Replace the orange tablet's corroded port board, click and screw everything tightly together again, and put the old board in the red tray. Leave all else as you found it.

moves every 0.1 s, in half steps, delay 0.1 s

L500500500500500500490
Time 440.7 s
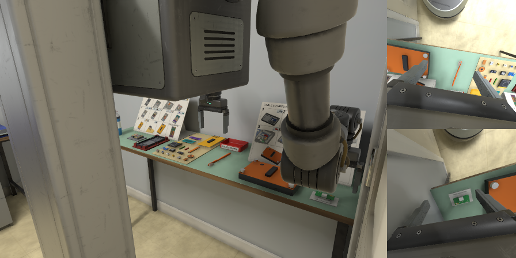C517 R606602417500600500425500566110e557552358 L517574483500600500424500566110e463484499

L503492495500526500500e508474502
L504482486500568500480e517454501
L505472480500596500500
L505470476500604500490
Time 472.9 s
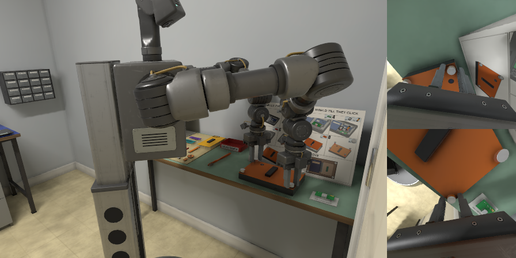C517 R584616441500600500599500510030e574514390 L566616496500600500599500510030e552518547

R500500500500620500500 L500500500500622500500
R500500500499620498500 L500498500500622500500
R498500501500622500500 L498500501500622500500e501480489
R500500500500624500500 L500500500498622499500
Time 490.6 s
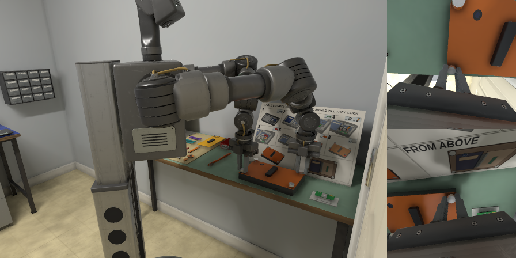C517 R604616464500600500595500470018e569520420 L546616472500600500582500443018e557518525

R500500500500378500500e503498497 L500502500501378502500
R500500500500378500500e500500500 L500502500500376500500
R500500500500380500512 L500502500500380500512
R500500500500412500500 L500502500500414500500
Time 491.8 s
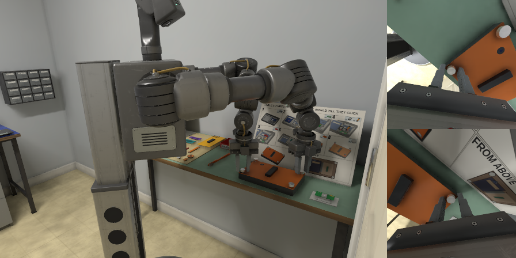C517 R603617464500600500600500502030e569524419 L546616472500600500596500472030e557520525

R502496499500622500500 L502496499500622500500e500480494
R498500499500622500500 L500500500500624500500
R498500501500622500500e502506501 L500500500500622500500
R500502500500624500500e501494502 L500502500500622500500
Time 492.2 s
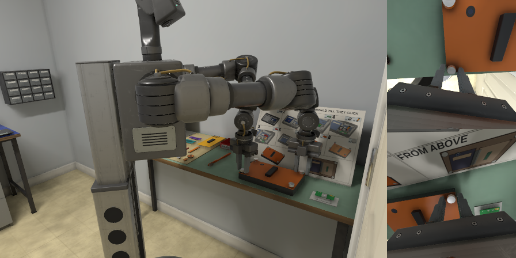C517 R604616464500600500564500423030e570527418 L546616472500600500538500408030e557516523

R501500502500622500500 L500500500500622500500
R498500501500622500500e500504500 L498500501500622500500e498482494
R499500498500620500500e501498498 L500498500498622501500
R500498500500620500500e500496500 L500498500500622500500
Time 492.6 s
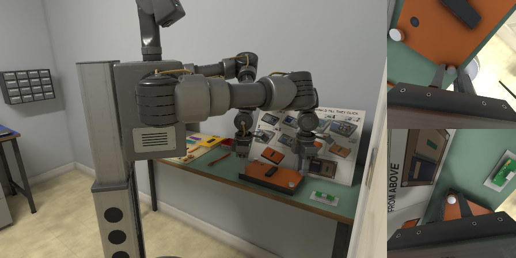C517 R604616464500600500480500402030e570527418 L546616472500600500452500412030e557513522

R500498500500622500500e500498500 L500500500500622500500
R500500500500622500500e501494502 L500500500500622500500
R500500500500622500500 L500500500498622501500
R498500501500622500500e500504500 L498500501498622501500
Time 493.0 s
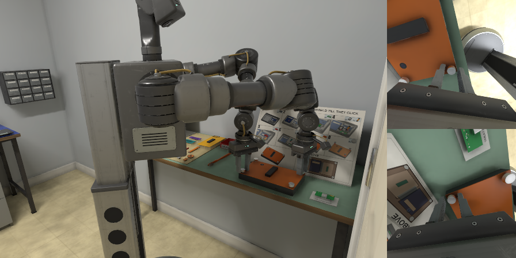C517 R604616464500600500411500454030e570527418 L546616472500600500401500483030e556510520

R500500500500622500500e501498502 L500500500500622500500
R500500500500622500500e498498501 L500498500499622498500
R500500500500624500500e499500502 L500500500500622500500
R500498500500624500500e501498504 L500500500500624500500
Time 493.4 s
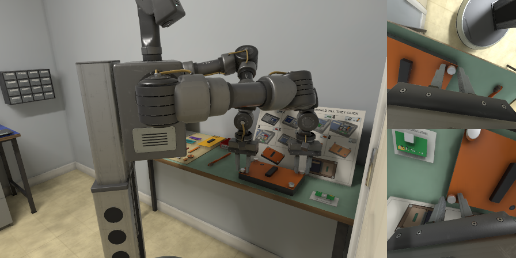C517 R604616464500600500409500541030e570527418 L546616472500600500425500566030e556507518

R500498500500620500470e498500501 L500500500500620500470
R500500500500586500500 L500498500500586500500
R499502498500540500500 L500500500500540500500
L500500500
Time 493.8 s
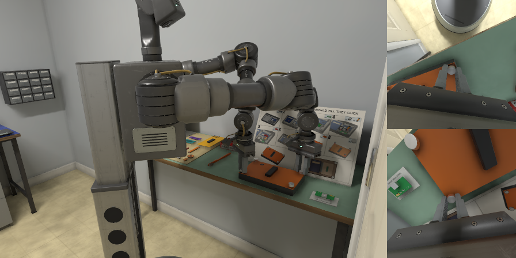C517 R604616465500600500449500586019e569527418 L546616472500600500477500597018e556505516

R499500498500498500500 L500500500500498500500
R499500498500462500500 L500500500500464500500
R500500500500416500500e499476502 L500500500500416500500e502506506
R500500500500388500500 L500500500500386500500
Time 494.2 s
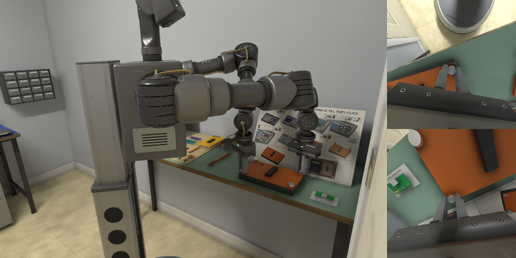C517 R604616465500600500427500568018e569525418 L546616472500600500450500587018e556505517

R499500498500378500500 L500500500500378500500
R499500498498376501500 L500500500500378500500
R499500498498378501500 L500500500500378500500e502512508
R499500498500378500500e497492503 L500500500500378500500
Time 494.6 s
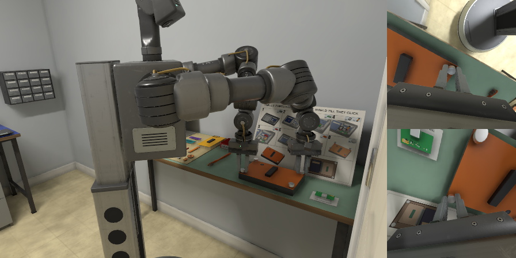C517 R604616465500600500401500486018e569520420 L546616472500600500401500515018e556509519

R501502498500378500500e500500500 L500500500500380500500
R501502498500378500500e500502500 L500500500500378500500
R502502499499378498500e502500499 L500500500498376501500
R502502499499378498500e500504500 L500500500498378501500
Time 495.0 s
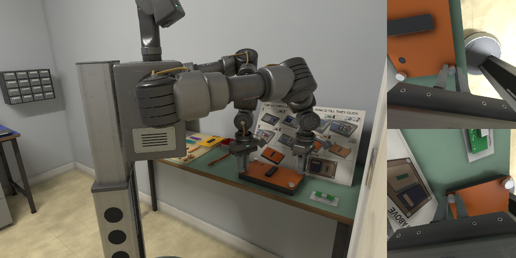C517 R603616464500600500449500414018e569520419 L546616472500600500426500432018e557512521

R502502499499378498500e500500500 L500500500500378500500
R502502499500378500500e502498499 L500500500501378502500
R502502499500378500500e502498499 L500500500501378502500
R502502499500376500500e502502499 L500500500500378500500
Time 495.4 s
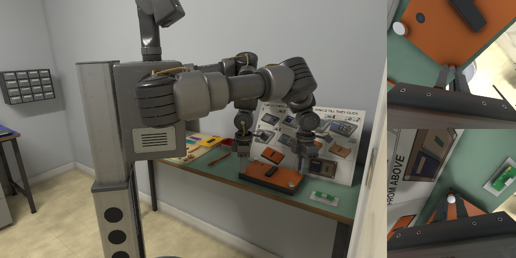C517 R603616464500600500536500407018e569519420 L546616472500600500506500400018e557515523

R502502501500378500500e501506502 L500500500500378500500
R502502501500378500500e501504502 L500500500500376500500
R502502501500378500500e501500502 L500500500500378500500
R501502502500378500500e502498499 L500500500500378500500
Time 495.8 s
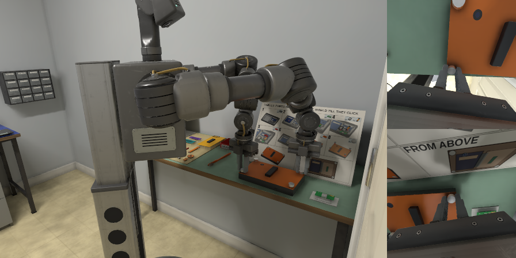C517 R603616464500600500595500469018e569520420 L546616472500600500582500443018e557518524

R501502502500378500500e502500499 L500500500498378501500
R501502502500378500500e502502499 L500500500498378501500
R501502502500378500500 L500500500500378500500
R501502502500378500500 L500500500501378502500
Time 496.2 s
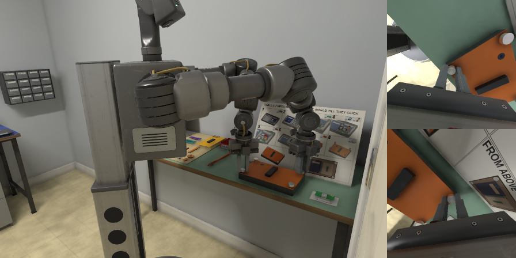C517 R604616464500600500583500556018e569518420 L546616472500600500596500529018e557521526

R501502502500380500500e496482507 L500500500500380500500e499512504
R499502502500414500500e495480506 L500500500500414500500
R498502501500462500500 L500500500500462500500
hold
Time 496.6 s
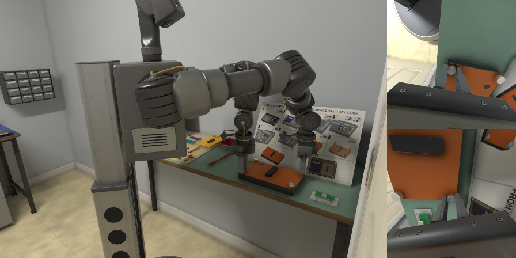C517 R604616464501600500536500593018e567514422 L546616472500600500562500578018e557523526

hold
R498502501500500500512 L500500500500500500512
hold
hold
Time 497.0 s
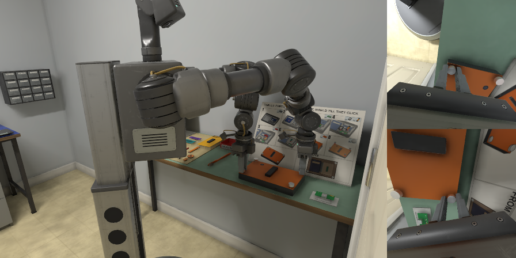C517 R604616464500600500535500594030e567514422 L546616472500600500562500579025e557523526

hold
R500498500500504500500 L499500498500502500500
R500498500500536500500 L499500498500536500500
R500500500500584500500 L498500501500584500500
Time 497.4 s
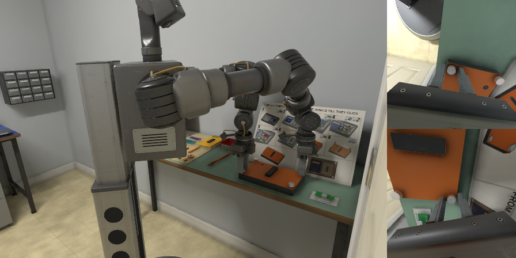C517 R603616464500600500545500590030e568515421 L546616472500600500569500572030e557523526

R502500499500614500500 L500500500500614500500e501484498
R500500500500620500500 L500500500500620500500
R500500500502622499500 L500500500500622500500
R499502498500622500500 L498502501500622500500
